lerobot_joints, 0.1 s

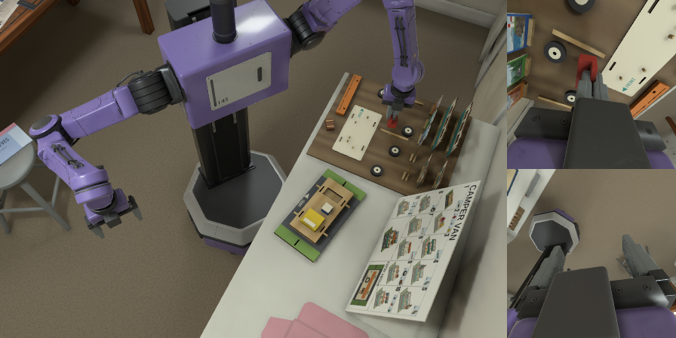R joints 135 108 67 124 -26 -152 82, 329 -460 231, 0 0 -100, 0 -100 0, 94. L joints 161 26 -37 128 -16 -26 -57, 308 464 79, 0 1 -100, -65 -76 -1, 7. Torso joints 740. Base. Camera 900 -333 1298, -45 21 -87, 46 89 -3
{"right_j1.pos": 134.9, "right_j2.pos": 108.5, "right_j3.pos": 67.4, "right_j4.pos": 124.2, "right_j5.pos": -25.9, "right_j6.pos": -151.9, "right_j7.pos": 82.0, "right_grip.pos": 100, "left_j1.pos": 161.1, "left_j2.pos": 25.9, "left_j3.pos": -37.2, "left_j4.pos": 128.2, "left_j5.pos": -15.7, "left_j6.pos": -25.5, "left_j7.pos": -56.9, "left_grip.pos": 7, "t1.pos": 740.1, "forward.pos": 0.0, "left.pos": 0.0, "turn_left.pos": 0.0}

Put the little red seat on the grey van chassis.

{"right_j1.pos": 134.9, "right_j2.pos": 108.5, "right_j3.pos": 67.4, "right_j4.pos": 124.2, "right_j5.pos": -26.0, "right_j6.pos": -151.9, "right_j7.pos": 81.9, "right_grip.pos": 100, "left_j1.pos": 156.6, "left_j2.pos": 16.0, "left_j3.pos": -25.6, "left_j4.pos": 131.1, "left_j5.pos": -5.0, "left_j6.pos": -25.0, "left_j7.pos": -41.0, "left_grip.pos": 0, "t1.pos": 740.1, "forward.pos": 0.0, "left.pos": 0.0, "turn_left.pos": 0.0}
